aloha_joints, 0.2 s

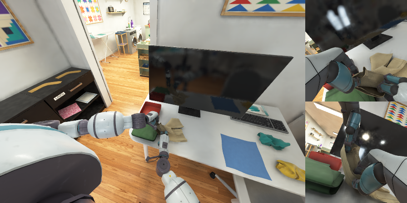R joints 8 14 -55 98 -74 -41 100, 513 147 309, 67 31 -68, 71 0 70, 0, tips 23 53 150, 33 71 154, 6 67 152. L joints 23 57 -49 124 10 -59 72, 538 218 401, 16 -14 -98, -99 -7 -15, 0, tips 24 -53 151, 30 -74 155, 6 -70 153. Torso joints 570. Base. Head 25 43. Camera 100 36 1080, 66 31 -68, 43 -90 0
[0.410, 1.003, -0.849, 2.164, 0.172, -1.027, 1.263, 0.00, 0.024, -0.053, 0.151, 0.030, -0.074, 0.155, 0.006, -0.070, 0.153, 0.138, 0.250, -0.967, 1.704, -1.294, -0.715, 1.746, 0.00, 0.023, 0.053, 0.150, 0.033, 0.071, 0.154, 0.006, 0.067, 0.152, 0.570, 0.000, 0.000, 0.000, 0.442, 0.747]

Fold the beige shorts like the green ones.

[0.461, 1.029, -0.882, 2.168, 0.234, -0.981, 1.139, 0.00, 0.026, -0.078, 0.138, 0.029, -0.051, 0.145, 0.007, -0.062, 0.149, 0.146, 0.276, -0.958, 1.749, -1.178, -0.695, 1.655, 0.00, 0.025, 0.078, 0.139, 0.029, 0.050, 0.145, 0.007, 0.061, 0.149, 0.570, 0.000, 0.000, 0.000, 0.442, 0.747]
